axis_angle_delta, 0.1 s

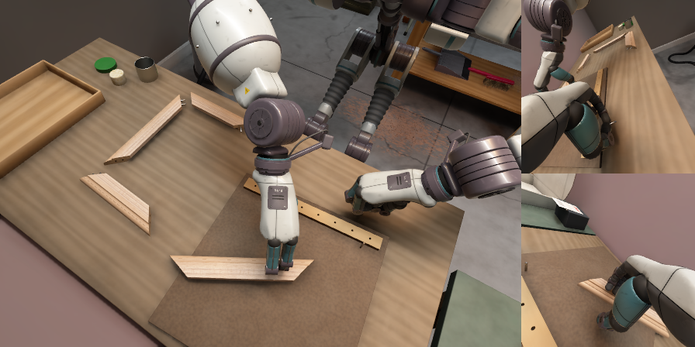R 873 87 45, 10 5 -99, 85 51 11, 53, tips 22 21 153, 29 94 154, 6 94 154. L 688 211 30, 0 0 -100, -41 91 0, 0, tips 24 -50 133, 28 -66 136, 9 -56 79. Base. Camera 1097 162 640, -49 -28 -83, -53 85 3

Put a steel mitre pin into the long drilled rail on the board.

right position: -0.1 -0.3 -3.4; rotation: -0.55 0.84 -0.05 4.6; gripper: 5.3; thumb: 0.0 -0.1 0.0; index: 0.1 -0.1 0.1; middle: -0.1 0.3 0.3
left position: 0.5 0.1 0.1; rotation: -0.10 0.99 0.04 0.3; thumb: 0.1 -1.1 -0.6; index: 0.2 1.1 -0.7; middle: 0.0 0.0 0.0
base: 0.0 0.0 0.0
